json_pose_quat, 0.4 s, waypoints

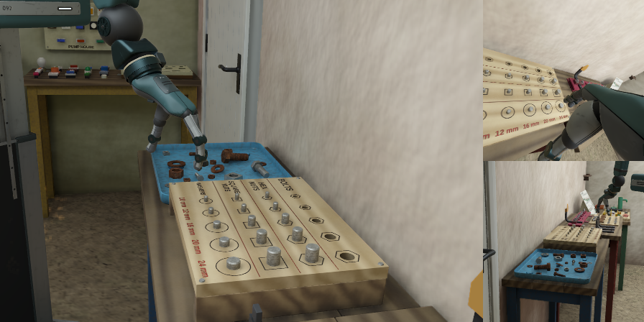R 565 13 221, 0 0 -100, 100 0 0, 96, tips 15 -12 123, 21 106 124, 4 106 125. Base. Camera 1111 -590 486, -53 78 -32, 82 57 5
{"arm": {"position": [0.565, 0.013, 0.221], "rotation": [0.000, -0.707, -0.707, 0.001], "gripper": 0.096, "thumb": [0.015, -0.012, 0.123], "index": [0.021, 0.106, 0.124], "middle": [0.004, 0.106, 0.125]}, "base": [0.000, 0.000, 0.000]}

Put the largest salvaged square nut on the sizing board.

{"arm": {"position": [0.564, 0.014, 0.222], "rotation": [-0.001, -0.708, -0.706, 0.001]}, "base": [0.085, 0.007, 0.176]}
